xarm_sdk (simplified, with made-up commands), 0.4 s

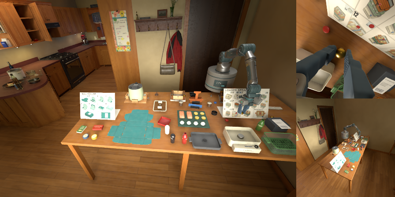R 670 177 913, 1 0 -100, -49 87 -1, 27. Base. Camera 1851 -239 1730, -76 -36 -55, -38 92 -7
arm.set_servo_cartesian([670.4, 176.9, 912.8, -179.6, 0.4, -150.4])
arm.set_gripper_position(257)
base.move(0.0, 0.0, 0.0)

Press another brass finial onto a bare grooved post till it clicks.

arm.set_servo_cartesian([669.6, 76.6, 932.8, -179.7, 0.0, -152.9])
arm.set_gripper_position(3)
base.move(0.0, 0.2, 0.0)
